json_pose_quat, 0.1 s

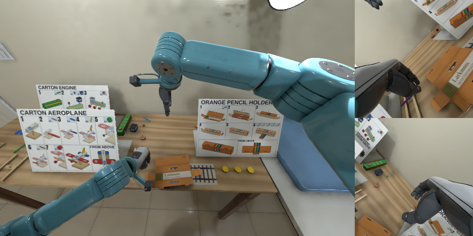R 525 62 300, -7 -1 -100, 99 14 -7, 50, tips 15 14 124, 21 79 125, 4 80 125. L 415 155 73, 17 -1 -99, -98 7 -17, 2, tips 15 -38 125, 21 -56 125, 4 -56 125. Base. Head 3 41. Camera 160 5 569, 75 4 -66, 5 -100 0
{"right": {"position": [0.525, 0.062, 0.300], "rotation": [0.021, -0.656, -0.754, 0.026], "gripper": 0.050, "thumb": [0.015, 0.014, 0.124], "index": [0.021, 0.079, 0.125], "middle": [0.004, 0.080, 0.125]}, "left": {"position": [0.415, 0.155, 0.073], "rotation": [0.059, -0.679, 0.729, -0.059], "gripper": 0.002, "thumb": [0.015, -0.038, 0.125], "index": [0.021, -0.056, 0.125], "middle": [0.004, -0.056, 0.125]}, "base": [0.000, 0.000, 0.000], "head": [0.050, 0.719]}

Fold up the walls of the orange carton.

{"right": {"position": [0.526, 0.061, 0.300], "rotation": [0.021, -0.657, -0.753, 0.026], "thumb": [0.016, 0.014, 0.124]}, "left": {"rotation": [0.060, -0.679, 0.729, -0.058], "thumb": [0.015, -0.037, 0.124], "index": [0.021, -0.055, 0.125], "middle": [0.003, -0.056, 0.125]}, "base": [-0.038, -0.003, 0.072]}
